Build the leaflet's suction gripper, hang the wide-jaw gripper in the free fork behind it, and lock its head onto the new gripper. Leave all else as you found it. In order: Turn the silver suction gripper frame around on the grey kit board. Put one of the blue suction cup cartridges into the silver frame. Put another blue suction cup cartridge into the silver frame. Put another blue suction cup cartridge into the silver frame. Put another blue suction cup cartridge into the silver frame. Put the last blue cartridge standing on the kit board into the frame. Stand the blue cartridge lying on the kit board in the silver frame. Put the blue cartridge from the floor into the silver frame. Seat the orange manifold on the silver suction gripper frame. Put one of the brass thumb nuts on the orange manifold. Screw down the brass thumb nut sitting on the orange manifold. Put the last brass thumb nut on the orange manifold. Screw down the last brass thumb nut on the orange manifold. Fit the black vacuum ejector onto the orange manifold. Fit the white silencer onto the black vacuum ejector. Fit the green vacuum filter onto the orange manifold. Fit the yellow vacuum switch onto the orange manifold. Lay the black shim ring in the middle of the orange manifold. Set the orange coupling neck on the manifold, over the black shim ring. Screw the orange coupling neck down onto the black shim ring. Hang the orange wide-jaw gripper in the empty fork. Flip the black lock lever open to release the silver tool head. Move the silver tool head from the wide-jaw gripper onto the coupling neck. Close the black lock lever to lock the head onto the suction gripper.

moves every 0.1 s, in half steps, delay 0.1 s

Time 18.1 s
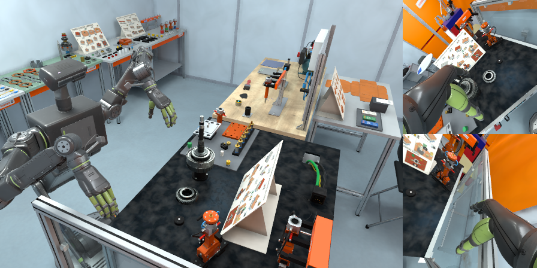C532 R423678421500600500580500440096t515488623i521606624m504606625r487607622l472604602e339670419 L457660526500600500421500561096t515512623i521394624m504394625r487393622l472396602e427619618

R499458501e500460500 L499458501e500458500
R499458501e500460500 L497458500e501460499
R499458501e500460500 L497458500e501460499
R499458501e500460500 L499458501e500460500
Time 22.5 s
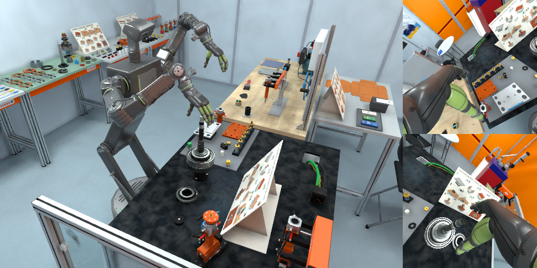C532 R505657533500600500588500452096t515488623i521606624m504606625r487607622l472604602e420647515 L524639642500600501413500548096t515512623i521394624m504394625r487393622l472396602e479595725

B502563511
B502562511
B501559511
B501556510
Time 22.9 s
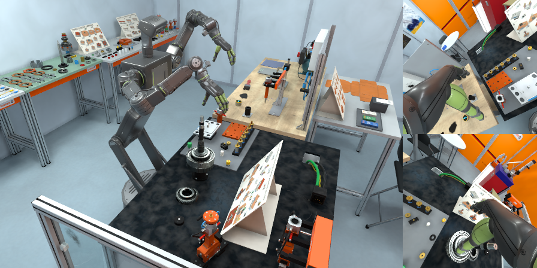C532 R520657557500600500589500455096t515488623i521606624m504606625r487607622l472604602e438647540 L536639667500600500411500546096t515512623i521394624m504394625r487393622l472396602e490595751

B502554509
B502551509
B501547509
B501543508
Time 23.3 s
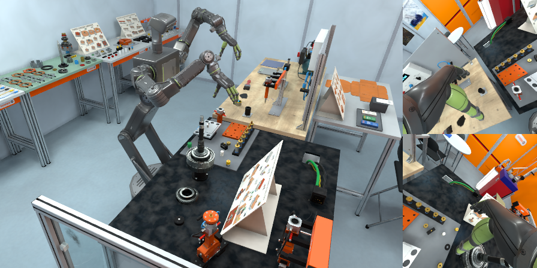C532 R535657581500600500591500458096t515488623i521606624m504606625r487607622l472604602e453647561 L547639691500600500410500543096t515512623i521394624m504394625r487393622l472396602e499595774

B501538507
B501533506
B500528505
B500523504
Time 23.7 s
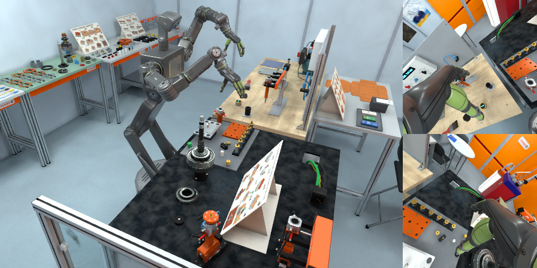C532 R546657600500600500592500460096t515488623i521606624m504606625r487607622l472604602e463647577 L555639710500600500409500541096t515512623i521394624m504394625r487393622l472396602e504595790

B501517503
B501512502
B500506501
hold
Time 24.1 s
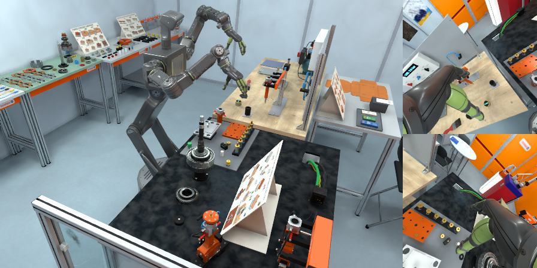C532 R549657607500600500592500461096t515488623i521606624m504606625r487607622l472604602e467647584 L558639717500600500408500540096t515512623i521394624m504394625r487393622l472396602e507595798

hold
hold
R497498503
R500500508503500500500
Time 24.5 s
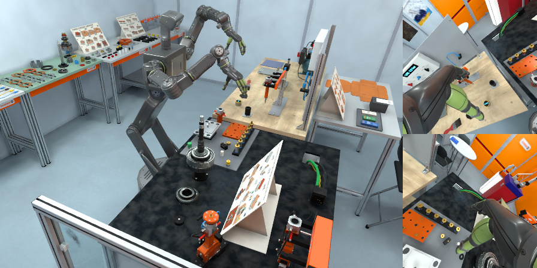C532 R549657606500600500592500461096t515488623i521606624m504606625r487607622l472604602e468647584 L558639716500600501408500540096t515512623i521394624m504394625r487393622l472396602e507595799

R500502514508498500500
R500504517513498499500e494500497
R497508520518498499500e493504496
R495508527524498499500e493508496
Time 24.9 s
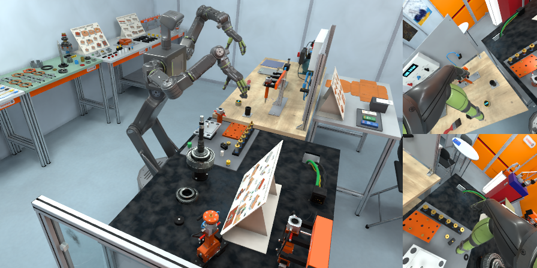C532 R549658609501600507592502462096t515488623i521606624m504606625r487607622l472604602e467647584 L558639717500600501408500540096t515512623i521394624m504394625r487393622l472396602e507595799

R495508532527498499500e489506494
R492508538531498500500e489506494
R491502545537498501500e489508494
R491500548542500501500e489508494
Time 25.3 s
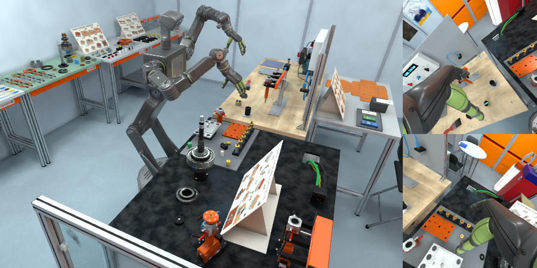C532 R549660617500596528593510465096t515488623i521606624m504606625r487607622l472604602e465649583 L558639717500600501408500540096t515512623i521394624m504394625r487393622l472396602e507595799

R488496551548502503500e489510494
R487488555552502505500e485512493
R485482554558504505500e485514493
R484476552562506509500e479514490
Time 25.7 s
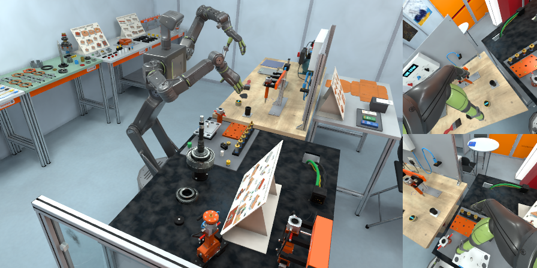C532 R546658630499580561592524470096t515488623i521606624m504606625r487607622l472604602e462651582 L558639717500600501408500540096t515512623i521394624m504394625r487393622l472396602e507595799

R482464551566508511500e479510490
R482454545571510515500e476510490
R483444537573510518500e477512491
R486434525577512522500e479512493
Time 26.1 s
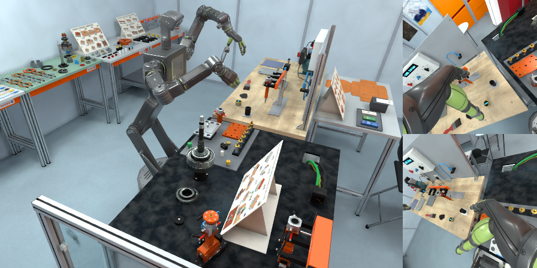C532 R543648642498540592587545482096t515488623i521606624m504606625r487607622l472604602e457653580 L558639717500600501408500540096t515512623i521394624m504394625r487393622l472396602e507595799

R490428513582514527500e476516493
R494424497584516529500e476514493
R499422482586516534500e473512493
R503424463587516538500e475512494
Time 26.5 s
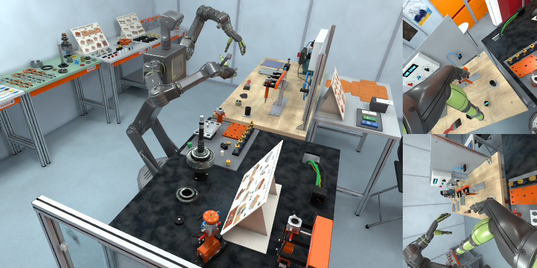C532 R542633644505488599577563504096t515488623i521606624m504606625r487607622l472604602e452656578 L558639717500600501408500540096t515512623i521394624m504394625r487393622l472396602e507595799

R508428448590516541500e472510494
R515440432593516544500e469512494
R521454415593516547500e466510494
R524468407593514549500e470510495
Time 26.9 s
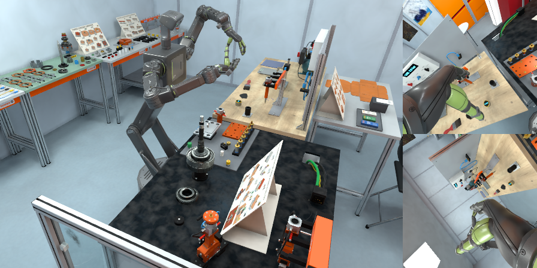C532 R546614629532429563557567547096t515488623i521606624m504606625r487607622l472604602e445658577 L558639717500600501408500540096t515512623i521394624m504394625r487393622l472396602e507595799

R531486408597512554500e477506497
R543508424601510561500e490496498
R556530463598506569500
R562548512587504572500
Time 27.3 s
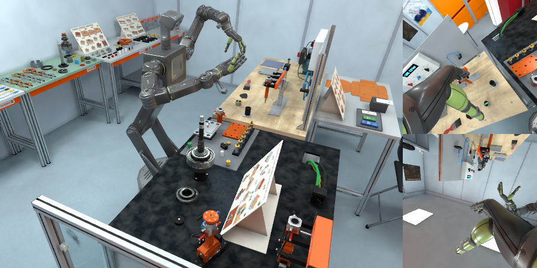C532 R556613609568427502539538584096t515488623i521606624m504606625r487607622l472604602e440658576 L558639716500600501408500540096t515512623i521394624m504394625r487393622l472396602e507595799

R556560549574504570500
R542570557564506569500
R525578534560516567500
R504582490561528566500e507452504
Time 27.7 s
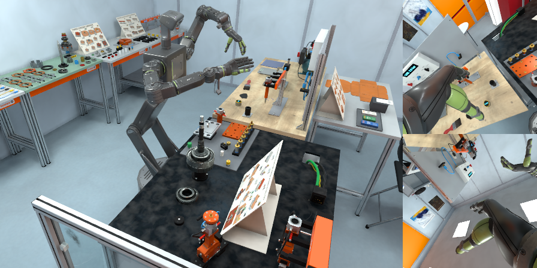C532 R568629615593478471531505595096t515488623i521606624m504606625r487607622l472604602e447652577 L558639717500600501408500540096t515512623i521394624m504394625r487393622l472396602e507595799

R482584442561540563500e486460500
R465578406560548556500
R450574400556546552500
R440568410553542546500
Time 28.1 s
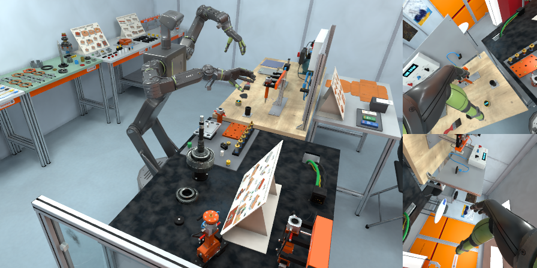C532 R564650600577537448561484578096t515488623i521606624m504606625r487607622l472604602e445645577 L558639717500600501408500540096t515512623i521394624m504394625r487393622l472396602e507595799

R433562426550538543500
R429558444549536542500
R427550459546532539500
R428542472542526535500
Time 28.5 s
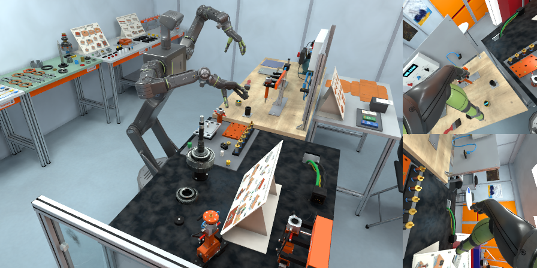C532 R548665585544576453584482551096t515488623i521606624m504606625r487607622l472604602e436645576 L558639716500600501408500540096t515512623i521394624m504394625r487393622l472396602e507595799

R431536481539522532500
R435528488536518529500
R438520493535516525500
R445514501532514522500
